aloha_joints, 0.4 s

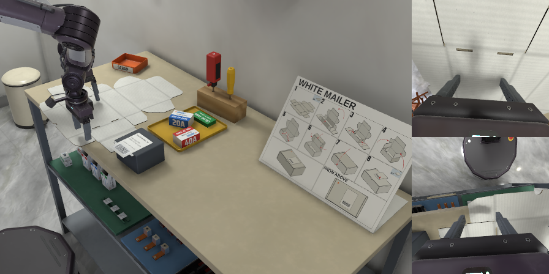R joints 71 38 -120 100 -48 -20 147, 358 -157 40, 0 5 -100, 0 100 5, 70. L joints 74 18 -127 75 -31 5 59, 463 44 25, 0 -31 -95, 100 -1 0, 92. Torso joints 936. Base. Camera -86 -1375 886, 52 63 -58, 78 -63 1
[1.295, 0.321, -2.212, 1.305, -0.536, 0.079, 1.034, 0.84, 1.233, 0.662, -2.088, 1.742, -0.840, -0.353, 2.573, 0.64, 0.936, 0.000, 0.000, 0.000]

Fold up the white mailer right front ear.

[1.219, 0.301, -2.169, 1.212, -0.546, 0.083, 0.973, 0.84, 1.232, 0.659, -2.087, 1.731, -0.838, -0.346, 2.568, 0.64, 0.936, 0.000, 0.000, 0.000]
